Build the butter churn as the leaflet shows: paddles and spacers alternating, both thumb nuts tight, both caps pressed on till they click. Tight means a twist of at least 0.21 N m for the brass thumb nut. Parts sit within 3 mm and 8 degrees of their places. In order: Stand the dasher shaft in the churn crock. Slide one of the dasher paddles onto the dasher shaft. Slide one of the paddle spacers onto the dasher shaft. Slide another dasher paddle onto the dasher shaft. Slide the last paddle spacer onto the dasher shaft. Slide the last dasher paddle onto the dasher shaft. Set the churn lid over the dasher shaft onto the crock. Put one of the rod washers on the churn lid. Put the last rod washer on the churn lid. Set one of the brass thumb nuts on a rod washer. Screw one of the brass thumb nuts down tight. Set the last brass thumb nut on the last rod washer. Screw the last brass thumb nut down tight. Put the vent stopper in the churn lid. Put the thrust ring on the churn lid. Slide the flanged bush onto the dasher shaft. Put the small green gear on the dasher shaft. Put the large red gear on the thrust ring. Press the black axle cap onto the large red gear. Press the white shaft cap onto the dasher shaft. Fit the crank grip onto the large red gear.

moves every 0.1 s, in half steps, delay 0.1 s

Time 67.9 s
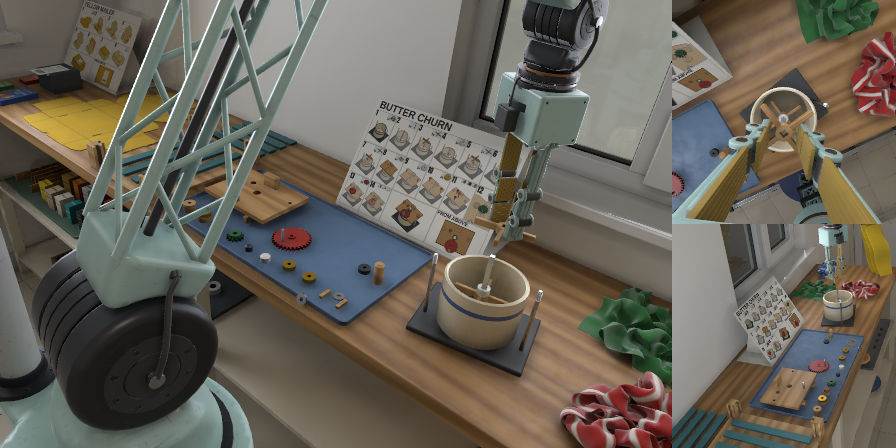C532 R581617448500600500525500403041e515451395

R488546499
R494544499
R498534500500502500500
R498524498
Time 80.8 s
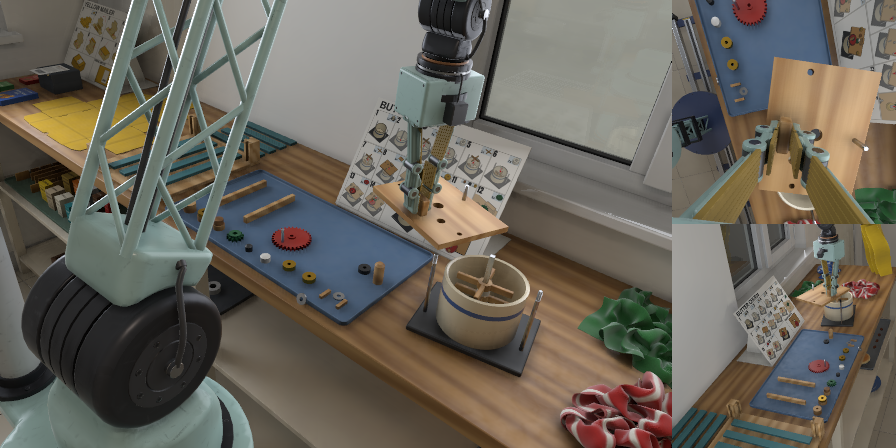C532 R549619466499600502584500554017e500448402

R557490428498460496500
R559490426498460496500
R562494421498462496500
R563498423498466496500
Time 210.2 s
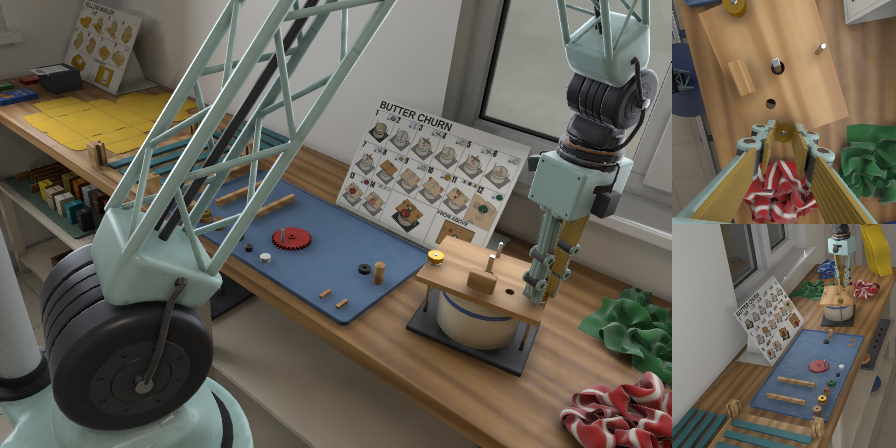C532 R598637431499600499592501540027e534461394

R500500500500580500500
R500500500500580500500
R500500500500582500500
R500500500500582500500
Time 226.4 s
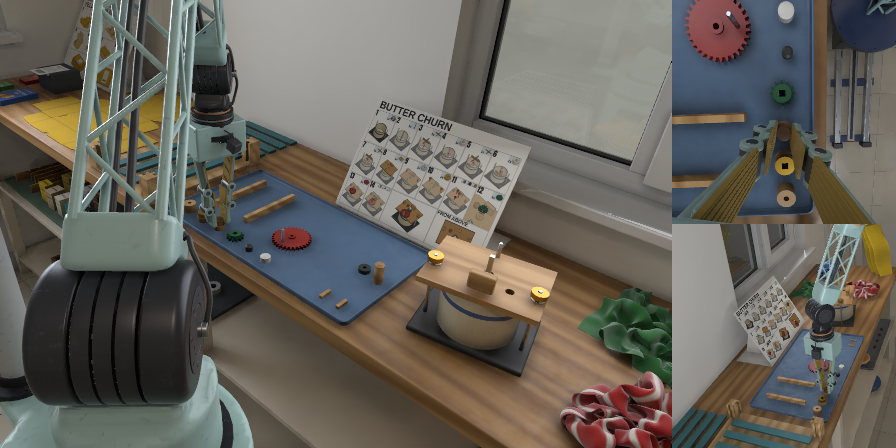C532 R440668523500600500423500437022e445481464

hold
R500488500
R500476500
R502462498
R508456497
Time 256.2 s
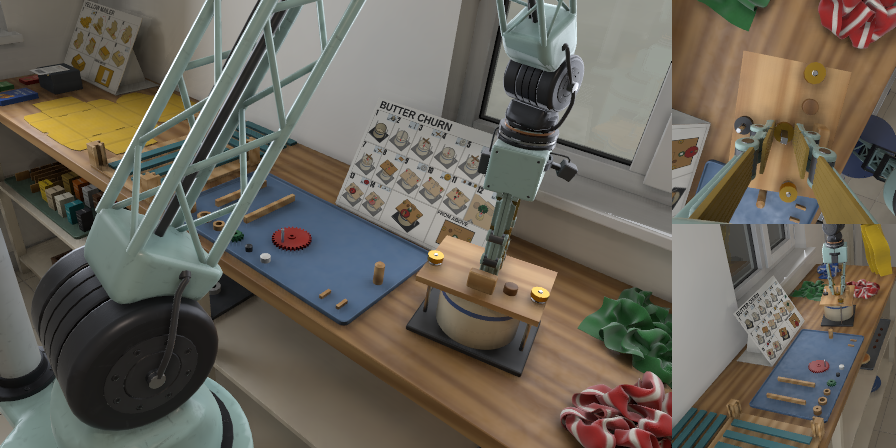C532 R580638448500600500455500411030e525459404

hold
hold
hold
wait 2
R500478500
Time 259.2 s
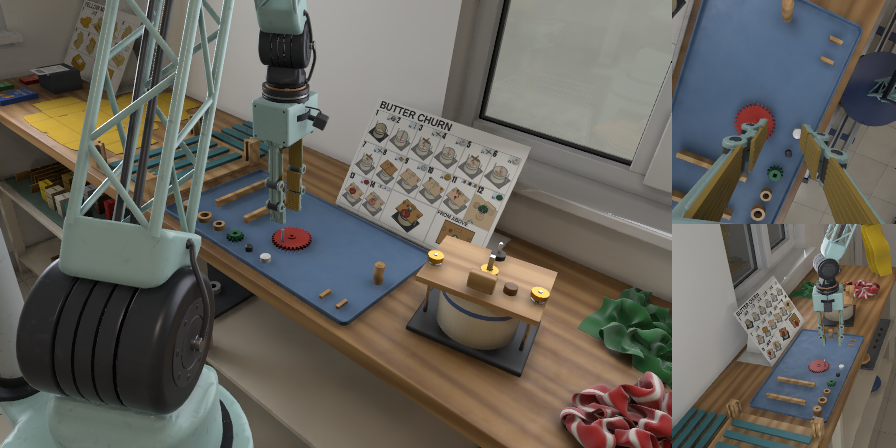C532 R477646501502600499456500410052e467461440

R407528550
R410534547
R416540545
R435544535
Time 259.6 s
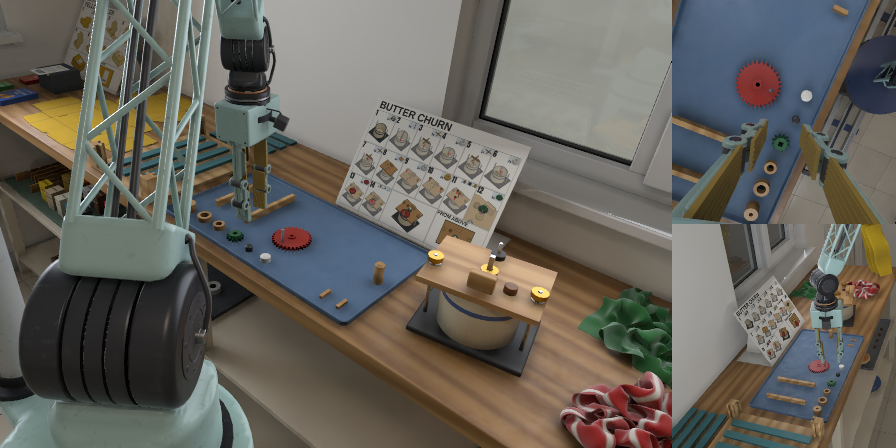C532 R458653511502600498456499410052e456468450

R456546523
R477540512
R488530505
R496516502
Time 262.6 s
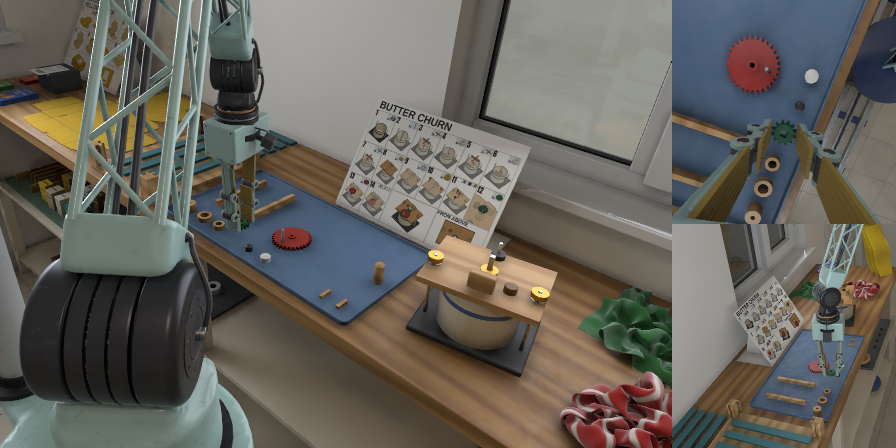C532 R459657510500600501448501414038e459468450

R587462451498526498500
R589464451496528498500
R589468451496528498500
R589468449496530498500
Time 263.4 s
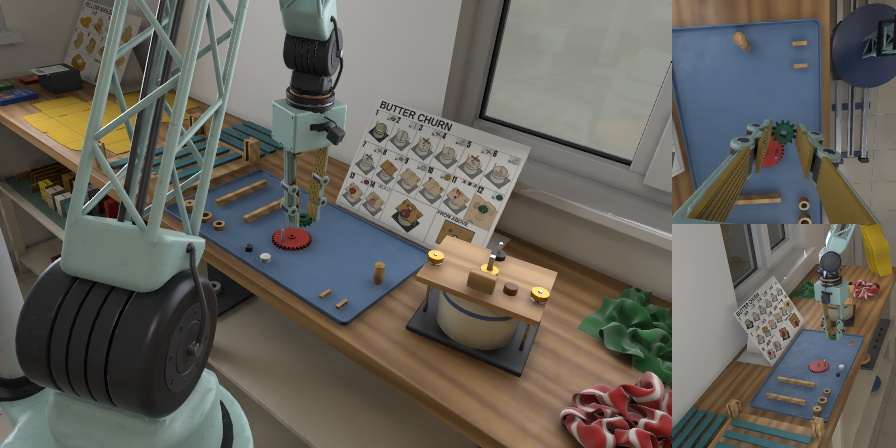C532 R494643490498600502419500441038e479457430

R590468453496532496500
R589466451496534496500
R589468451496534496500
R591468451498532496500
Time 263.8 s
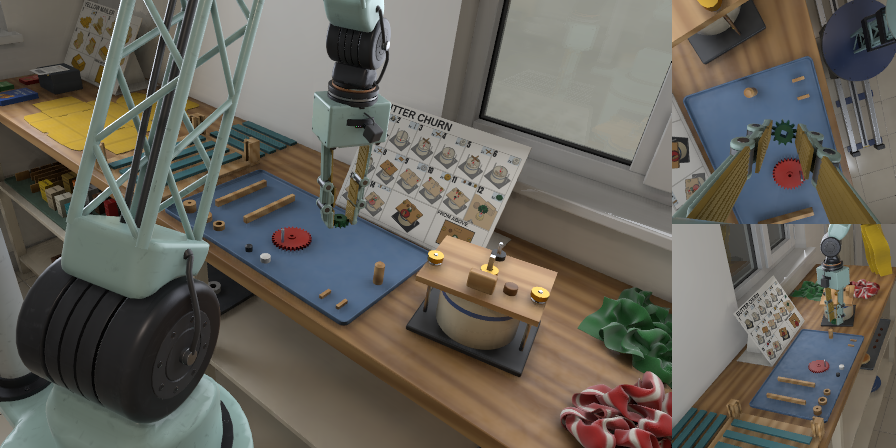C532 R516635478498600501406499466038e490452417

R591468451498532496500
R589468451496532496500
R589468451496532496500
R589468451496530496500
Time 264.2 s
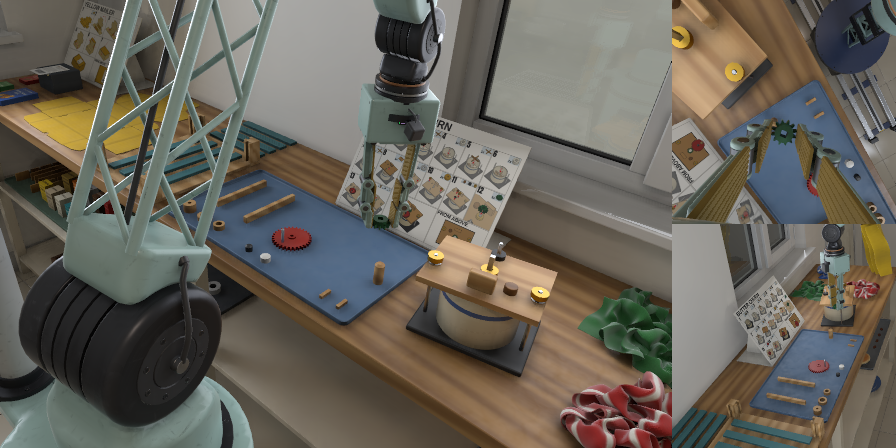C532 R535628468498600502401498489038e497449406

R591468451496528496500
R591468451496528496500
R591468451496526496500
R589468451498526496500
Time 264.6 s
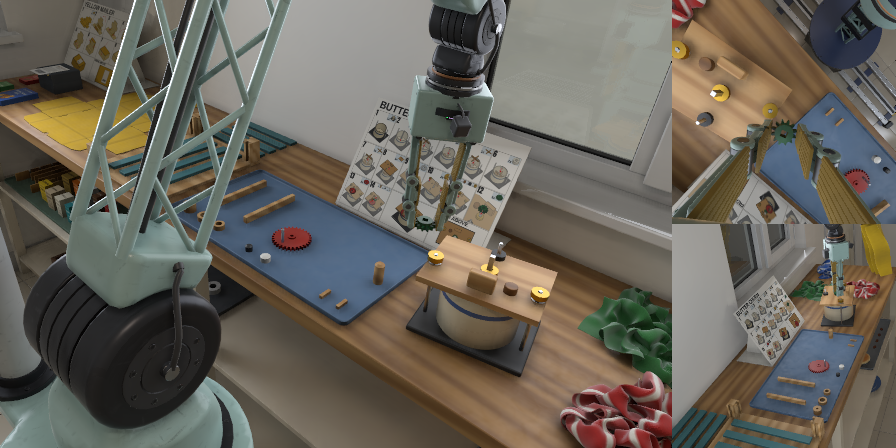C532 R554620457498600501401498511038e503448398

R588472453498524496500
R584476453496520496500
R570490461496512496500
R557504470496508496500
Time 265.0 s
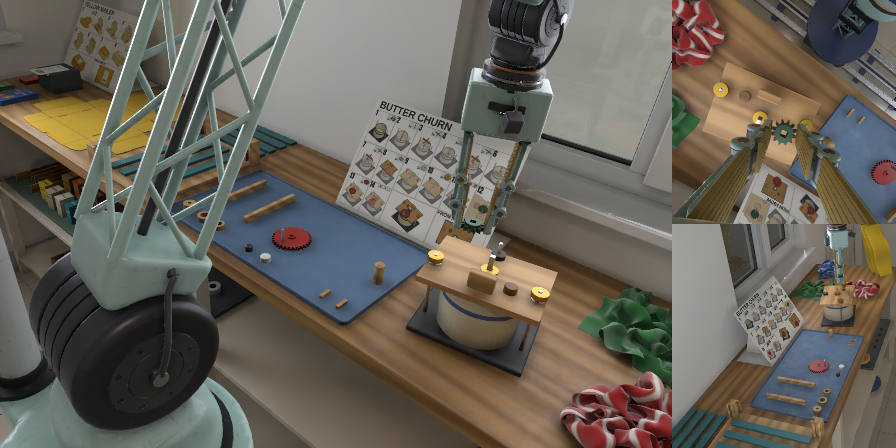C532 R572615447498600501404498526038e509448392

R536514482
R517518490
R506514497
hold
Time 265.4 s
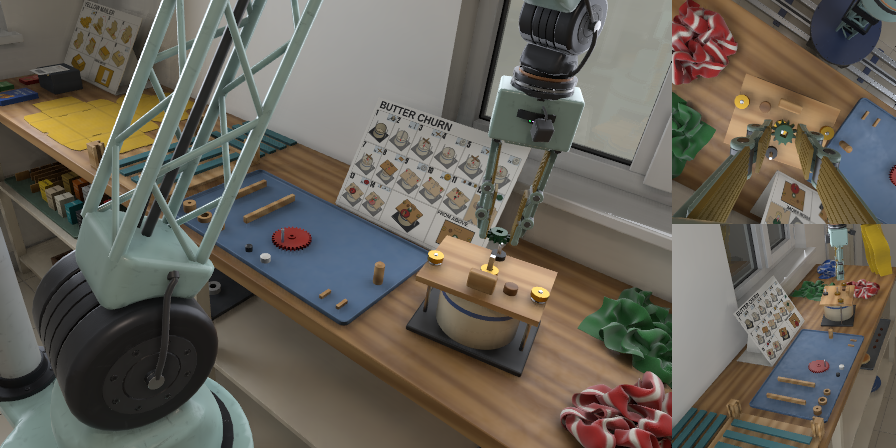C532 R579617444499600500404499529038e513450393

hold
hold
hold
R505514512
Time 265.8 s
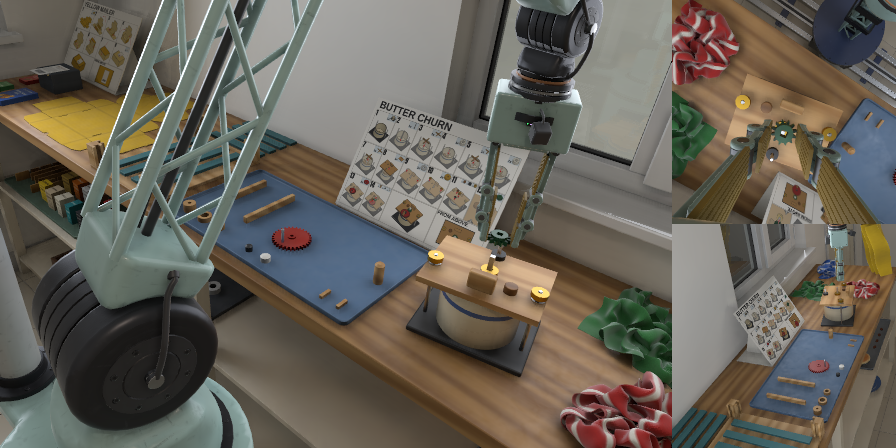C532 R579618444500600499404500528038e513450393

R508528523502498500500
R508540523
R501540512502500498500
R501534506
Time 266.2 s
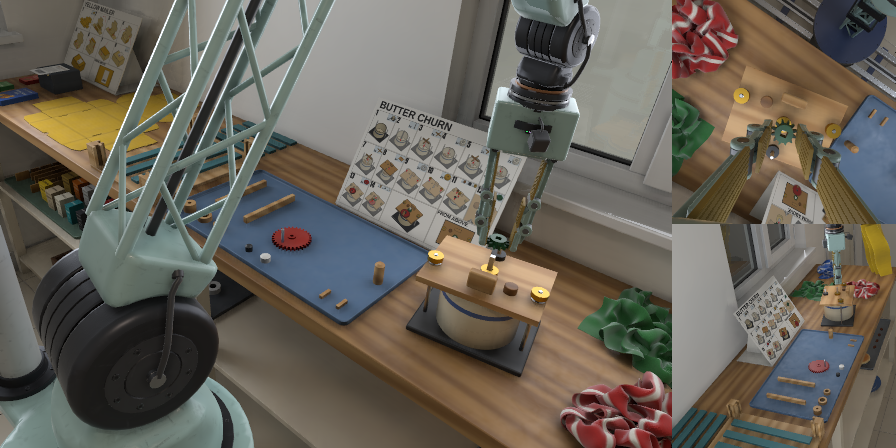C532 R580624447499600499404499528038e518454398

R500524502
R500516500
R500514498500500500500
hold
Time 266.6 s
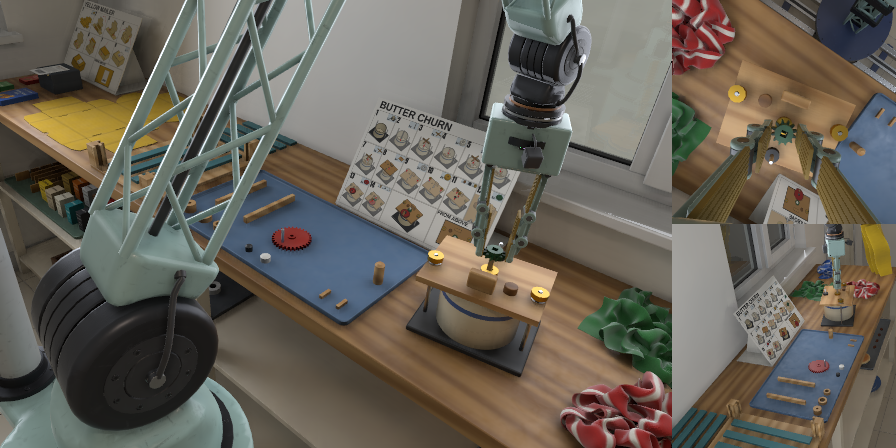C532 R580629448500600500404500528038e520455400

hold
hold
hold
R500514502
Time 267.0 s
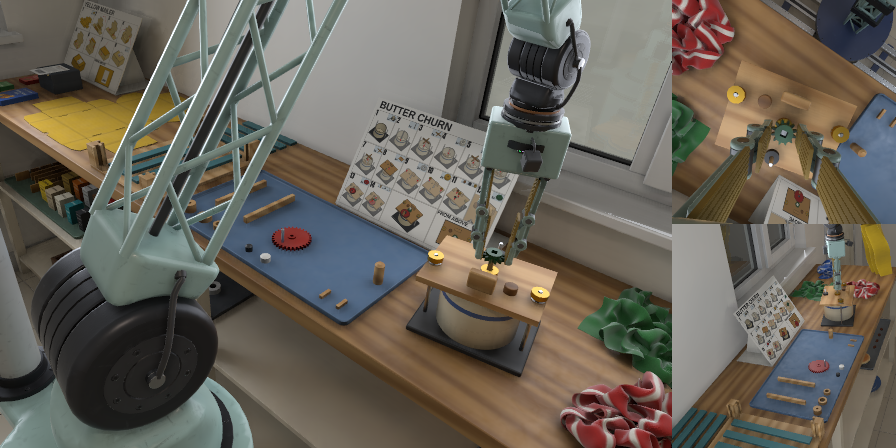C532 R580630448500600500404500528038e520455400

R500524502
R500528502
R498520498
R500516500
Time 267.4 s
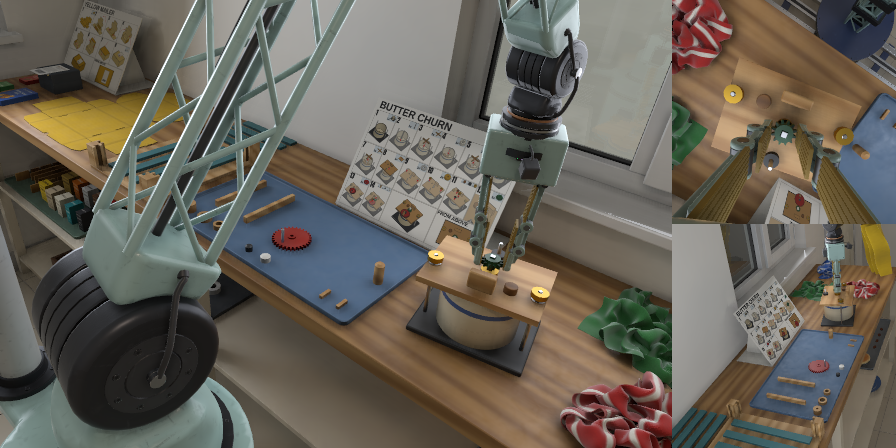C532 R580634448500600500404500528038e523458402

R500510500
hold
hold
R500502500
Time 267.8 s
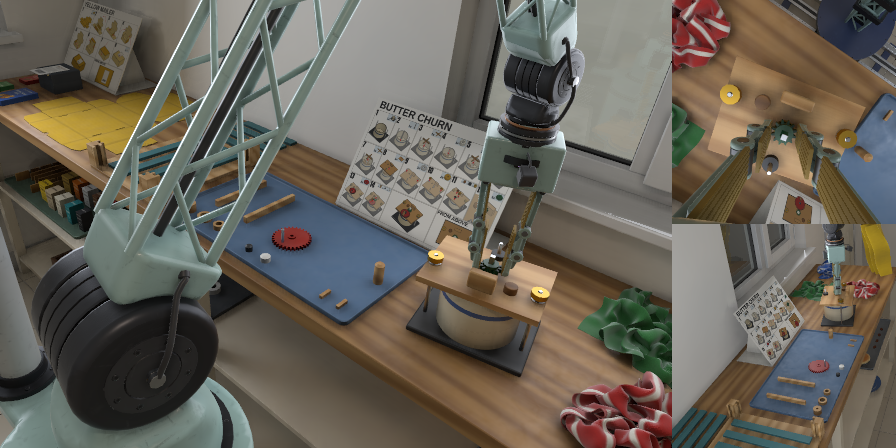C532 R580636448500600500404500528038e523458403

hold
R500500500500500500510
hold
hold
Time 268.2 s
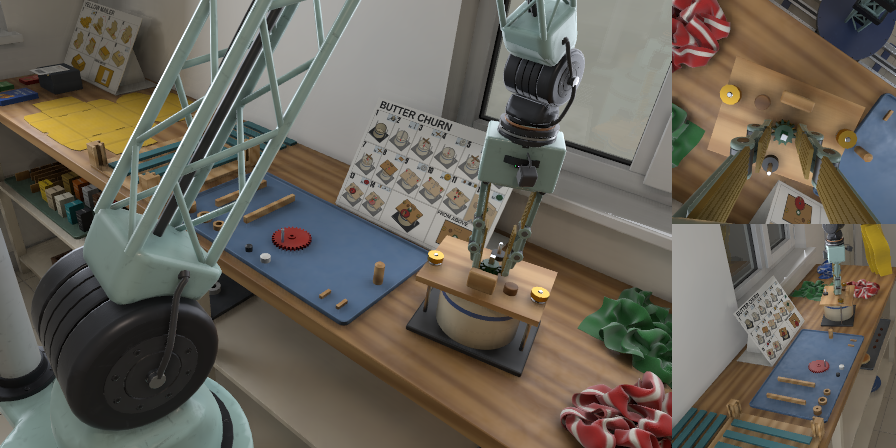C532 R580636448500600500404500528038e523458403

hold
hold
hold
R500478500
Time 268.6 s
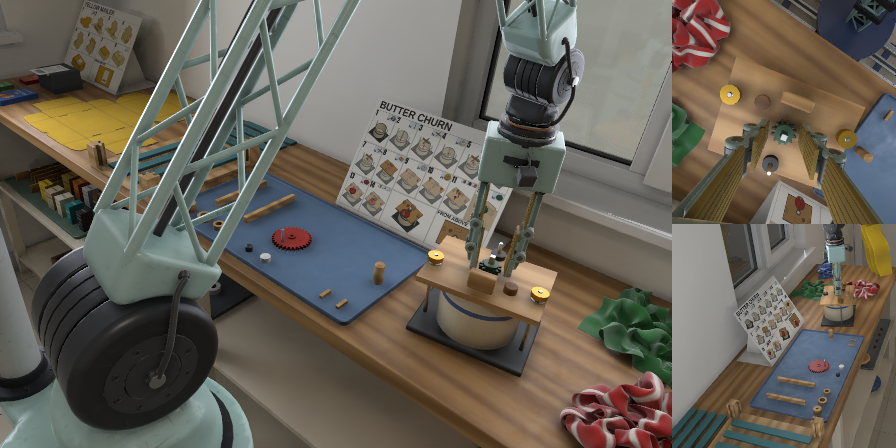C532 R580636448500600500404500528049e523458403

R496454502500498500500
R479434512500492500500
R461434528500482500540
R442458544498472500540
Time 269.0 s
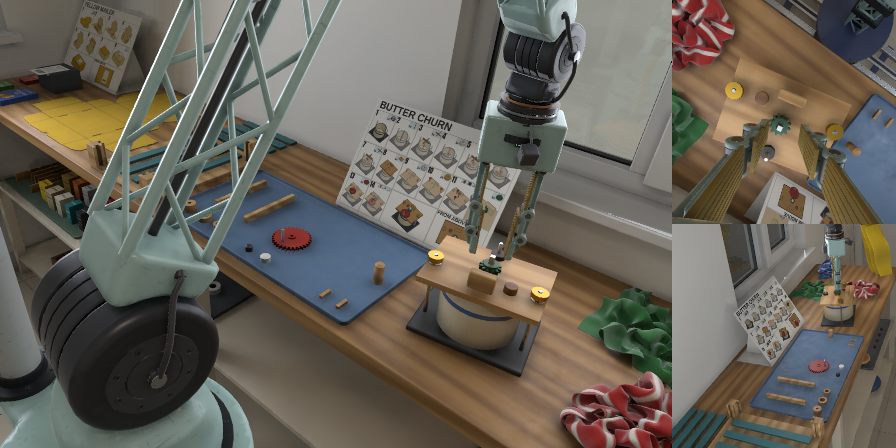C532 R576624451501600501402501522050e514452399

R429488551498466502540
R427510556498462502540
R429512549500460502531
R434514547502462502500
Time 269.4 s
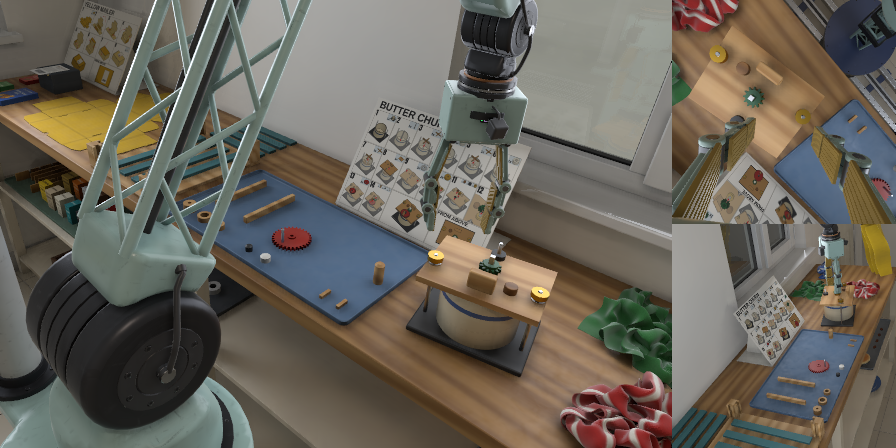C532 R560623461502600499400502494105e506451404

R438516546502462504500
R438516542502462504500
R440516542502462504500
R442518542502462504500
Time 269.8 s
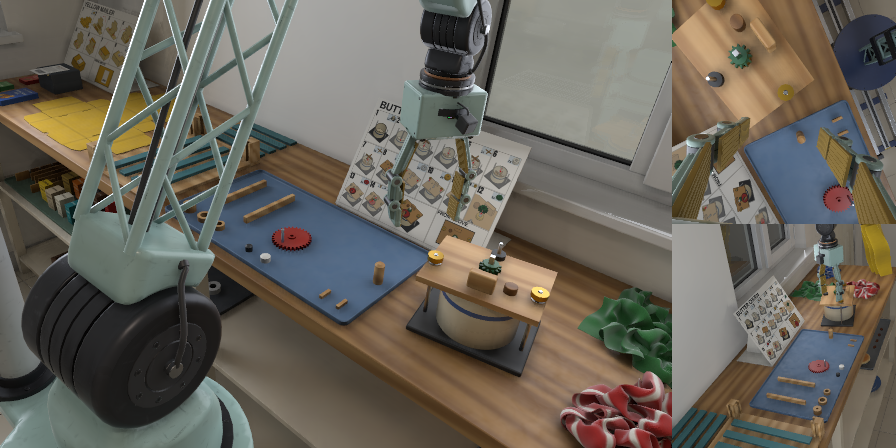C532 R549626470501600500405501470107e502451408

R444518540500462504500
R446520538500462502500
R446520540502462502500
R446520540502462504500
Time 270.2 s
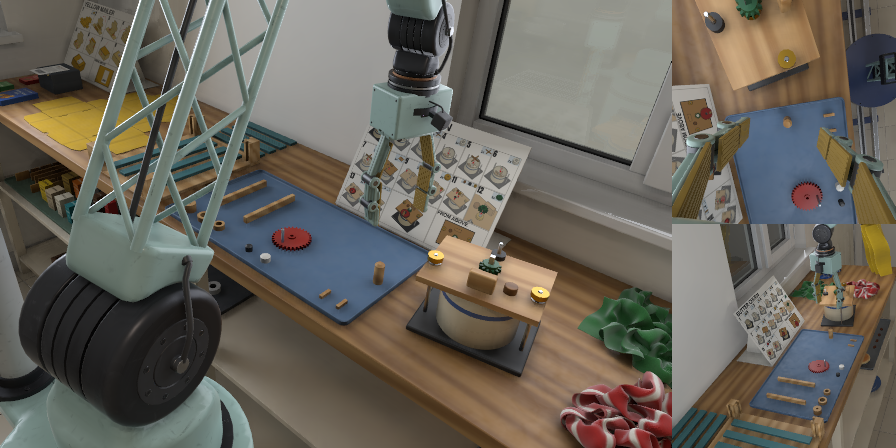C532 R535630479501600499419501441107e496454417

R446518538502462504500
R446520538502462502500
R446522538502462502500
R446522540502462502500
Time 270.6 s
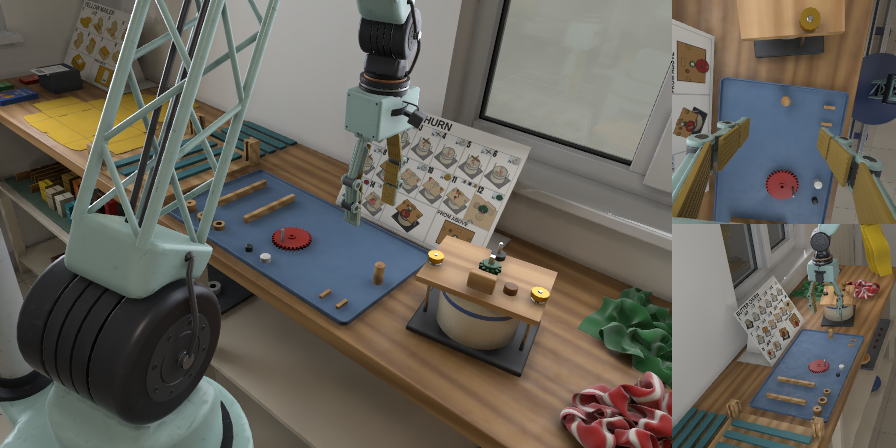C532 R523635487501600500439500421107e492456424

R446520540502462502500
R444520540502462502500
R444522542500462504500
R442524542500464504500
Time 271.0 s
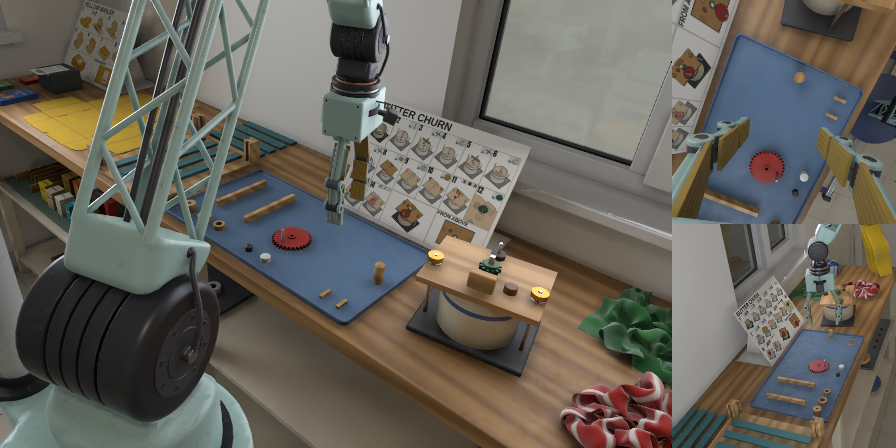C532 R511639496501600499465500406107e486459432

R440524544502464502500
R436524545502462502500
R434526547502462502500
R433534549502464502500
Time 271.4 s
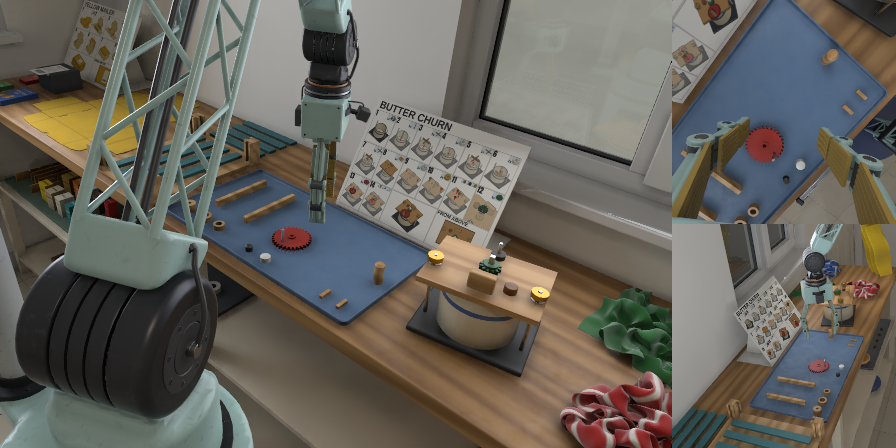C532 R498644506501600499492499400107e479464441

R433540549502466502500
R444546540502474504500
R461548528502484504500
R479542514
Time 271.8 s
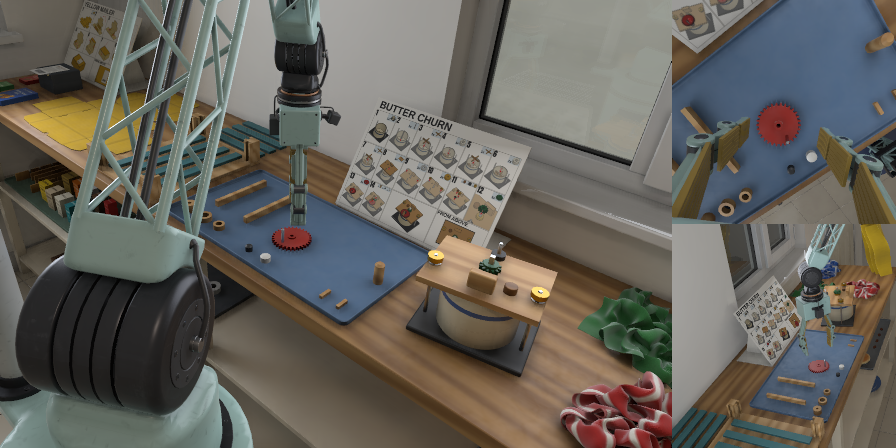C532 R486654514501600499513498401107e474471451

R492530505
R498514500
R500504502
hold
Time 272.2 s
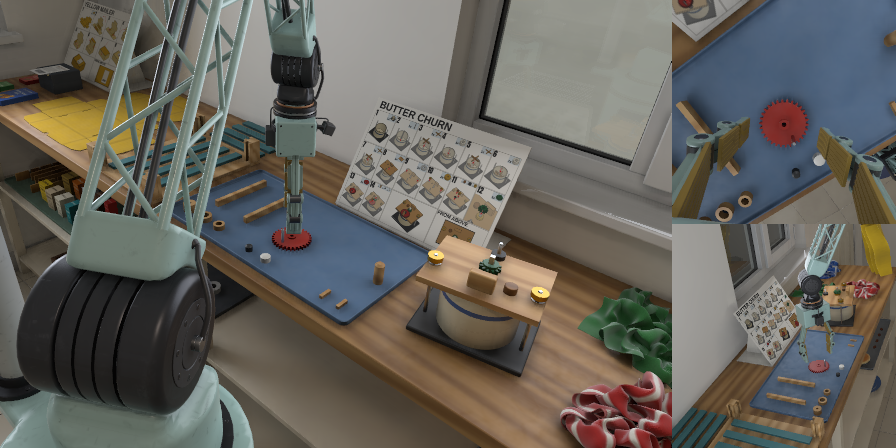C532 R485658515500600499513499401107e474473454

hold
hold
R500520498
R502540498
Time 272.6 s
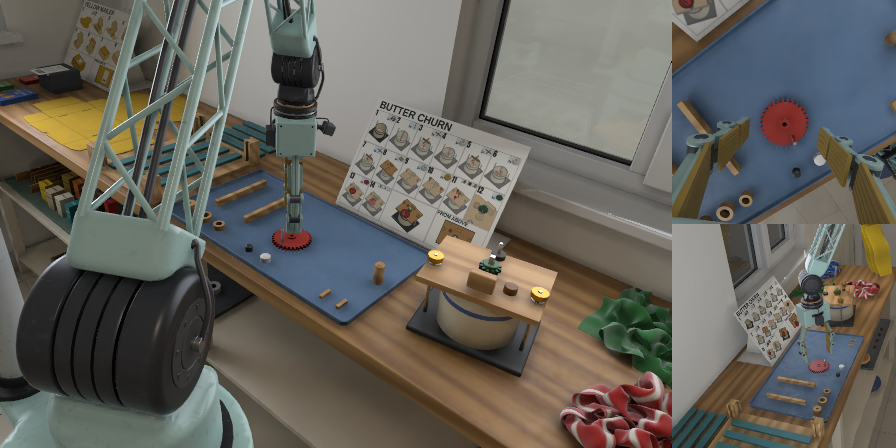C532 R485659515500600500513500401107e474474455

R502550500
R500544500
R500532500
R500524500
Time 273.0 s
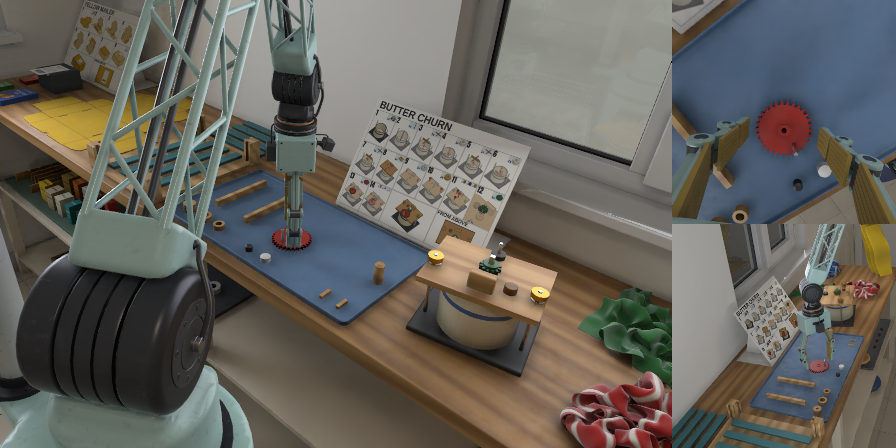C532 R485668515499600499513500401107e475479460

R500516500
R500514500
hold
hold
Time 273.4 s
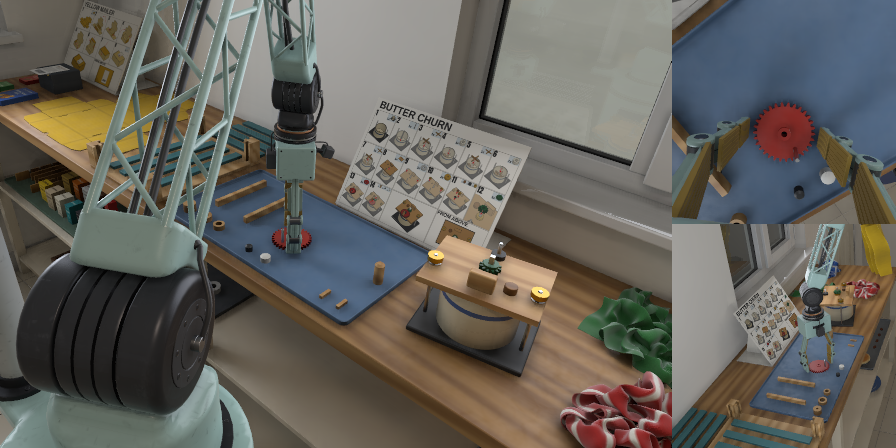C532 R485672515500600500513500401107e476482463

R500500500
R500502500500500500460
R500502500500500500460
R500500500500500500460
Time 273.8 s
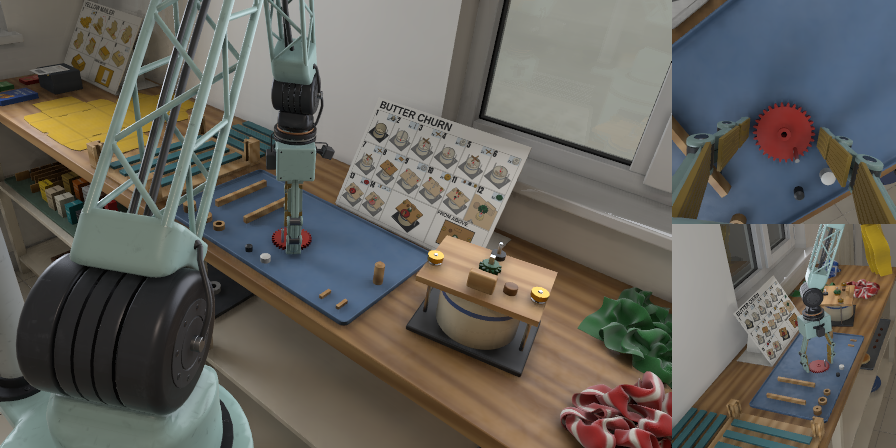C532 R485672515500600500513500401105e476482463

R500500500500500500460
R500500500500500500460
R500500500500500500490
R500500500500500500490
R500500500500500500490
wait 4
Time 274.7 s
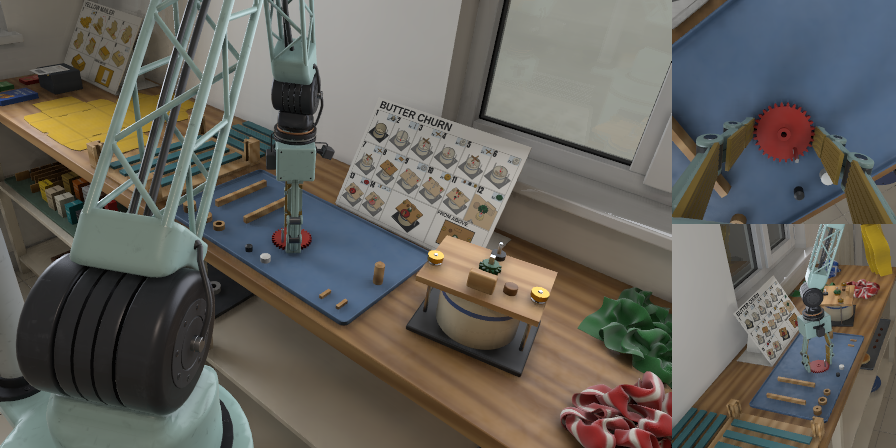C532 R485672515500600500513500401093e476482463

R506480495500496500500
R511458493500490500500
R522448484500478500500
R532452479500466500500
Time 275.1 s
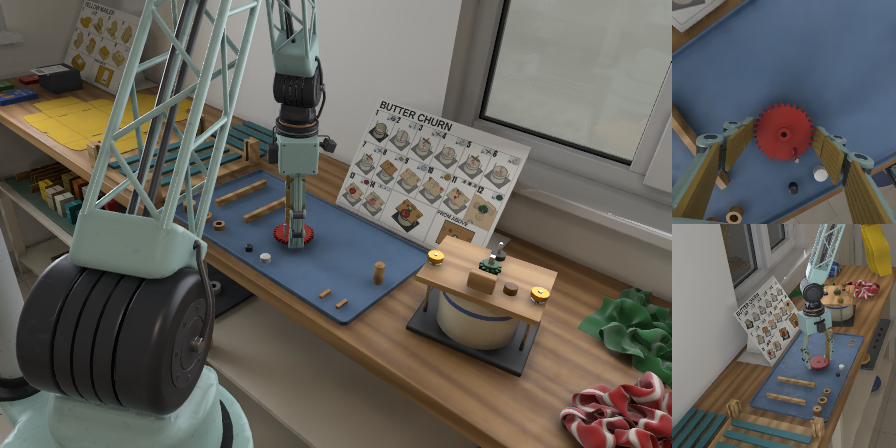C532 R487665513500600500521500402093e477477457

R540460476500460500500
R540464474498460500500
R542474476498460498500
R540478474498460498500
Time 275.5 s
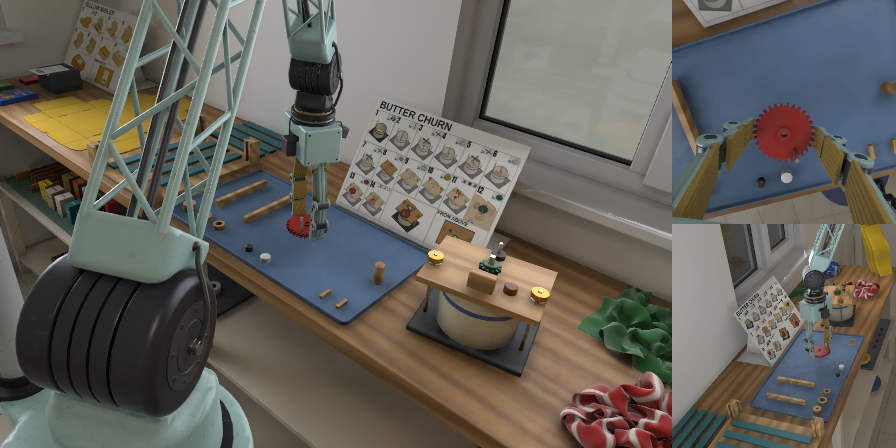C532 R496657508499600501550501413093e481471450

R538478476500460498500
R538478476498460498500
R536480476498460498500
R536482476498460498500
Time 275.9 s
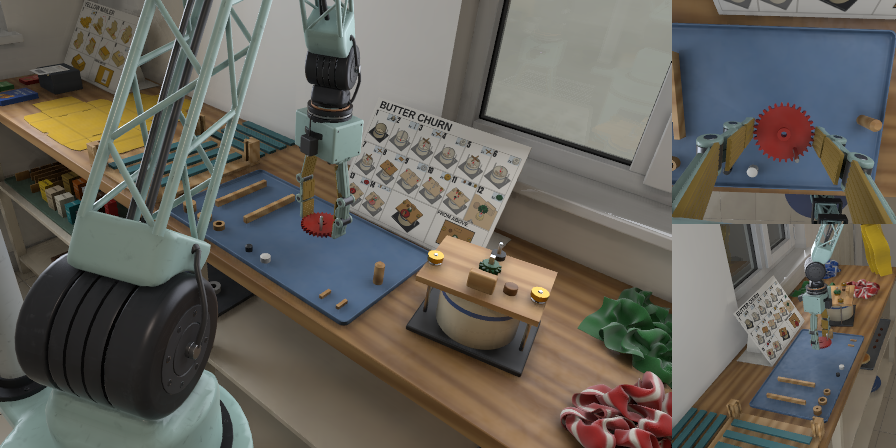C532 R504653502499600500574501433093e486467444

R536482478500460498500
R534482478500462498500
R532482479498462498500
R532482477498460498500
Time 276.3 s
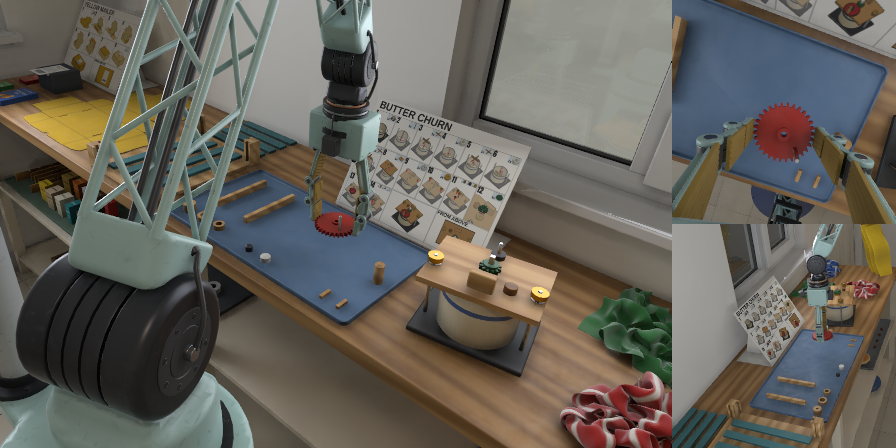C532 R512649498500600501591500458093e489464439

R534482478498460500500
R534482478500460500500
R532482479500460500500
R530484479500460498500
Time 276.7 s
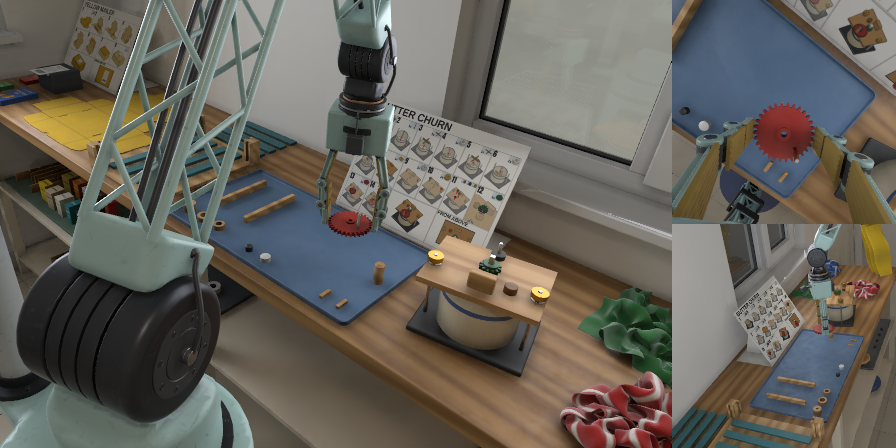C532 R519645493499600501599501488093e493462433

R532484481498460498500
R532482481498460498500
R532482481500462498500
R530484479500462498500
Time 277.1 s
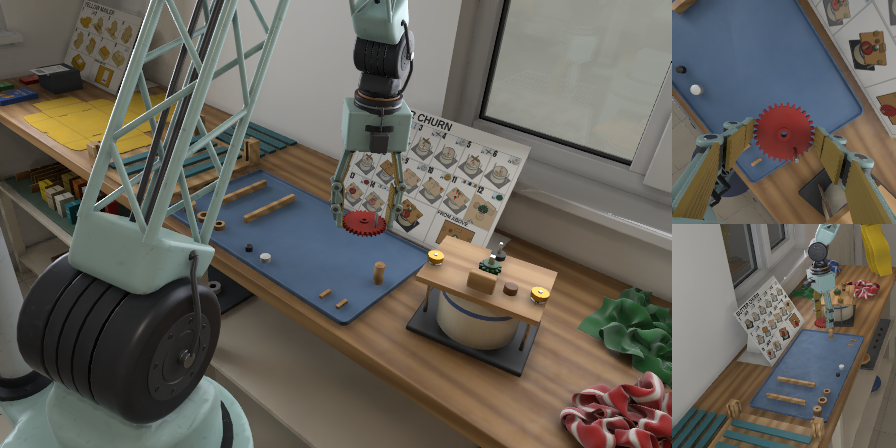C532 R526642489499600501598500519093e496460429

R532484479498460498500
R532484479498460498500
R532482481500460500500
R532482479500460500500
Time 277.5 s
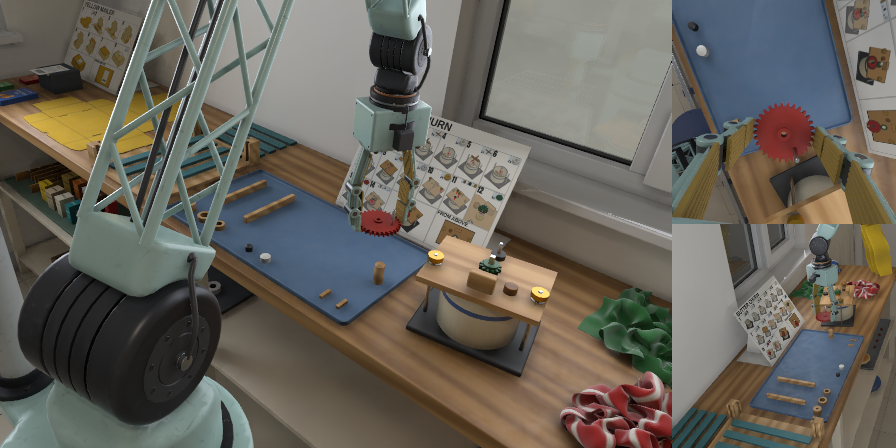C532 R533638484500600501588500548093e499458424

R532482479500460498500
R532484479498462498500
R532482479498462498500
R534484480498460498500
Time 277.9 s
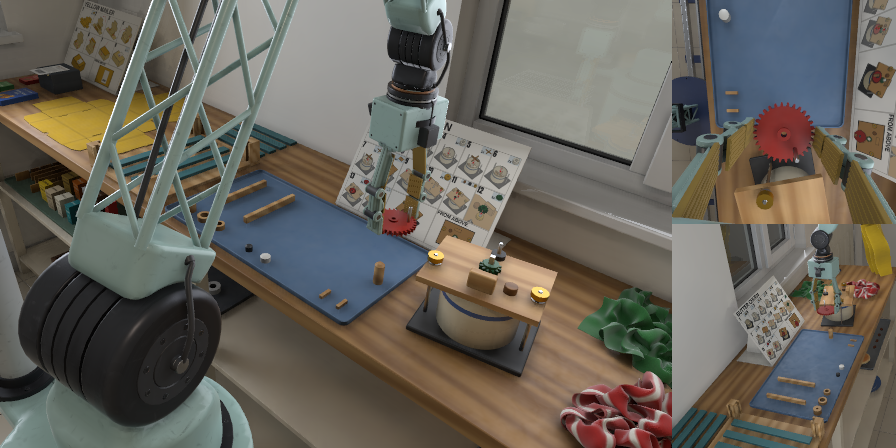C532 R539635480500600501572500569093e500457420

R532482479500460498500
R534482478500460498500
R534480476500460498500
R536482478500460500500
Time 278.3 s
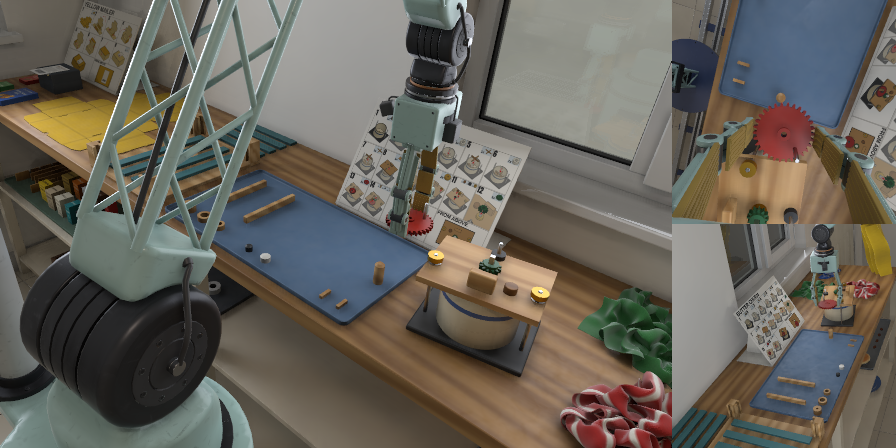C532 R547631475500600501544499590093e503454414

R536482476498460500500
R538482476498460498500
R538480474498462498500
R540480474500462498500
